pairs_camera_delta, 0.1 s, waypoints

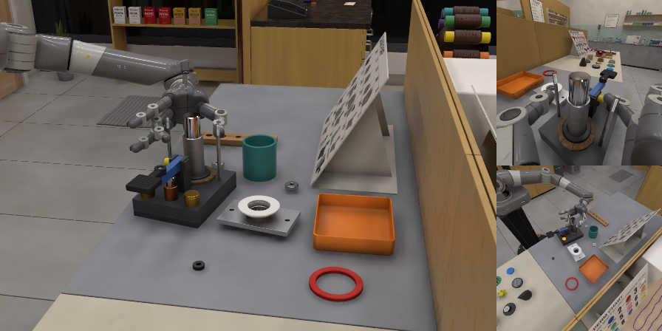R -122 -70 1298, 19 56 -81, -98 10 -17, 91, tips 0 -58 176, 30 122 159, 0 56 178, -30 122 160. Base. Camera 625, -2 -91 -42

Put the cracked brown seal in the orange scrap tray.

position x=+0 y=+25 z=+12 rotation rx=+0.6 ry=-0.3 rz=-0.1 grip=+2 thumb thumb_x=+0 thumb_y=-1 thumb_z=+0 index index_x=+0 index_y=+4 index_z=-4 middle middle_x=+0 middle_y=+0 middle_z=+0 ring ring_x=+0 ring_y=+4 ring_z=-4 | base forward=+0 left=+0 turn_left=+0.0
